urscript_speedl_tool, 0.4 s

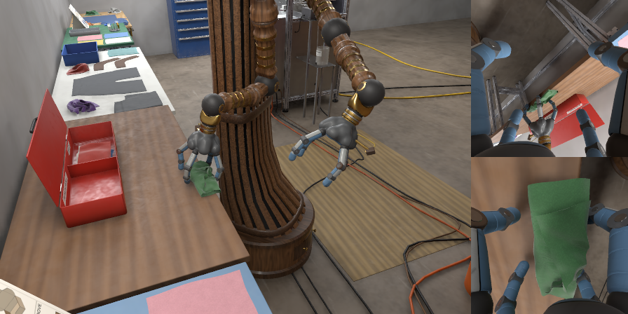R -173 738 1136, -28 96 -10, 87 21 -44, 122, tips 0 -73 178, 69 0 179, 0 69 179, -69 0 179. L 232 608 960, -57 81 -15, 29 2 -96, 160, tips 0 89 179, 90 0 179, 0 -90 179, -90 0 179. Base. Camera 1599, -2 51 86, 100 3 0

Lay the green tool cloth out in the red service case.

speedl(in_tool([0.001, 0.000, 0.003, -0.04, 0.05, 0.00]), a=5) # right
rq_move(94) # right
set_thumb([0.000, -0.009, 0.002]) # right
set_index([0.021, 0.000, 0.002]) # right
set_middle([0.000, 0.021, 0.002]) # right
set_ring([-0.020, 0.000, 0.003]) # right
speedl(in_tool([0.000, 0.000, 0.000, 0.00, 0.00, 0.00]), a=5) # left
rq_move(47) # left
set_thumb([0.000, 0.000, 0.000]) # left
set_index([0.000, 0.000, 0.000]) # left
set_middle([0.000, 0.000, 0.000]) # left
set_ring([0.000, 0.000, 0.000]) # left
set_base([0.000, 0.000, 0.000])
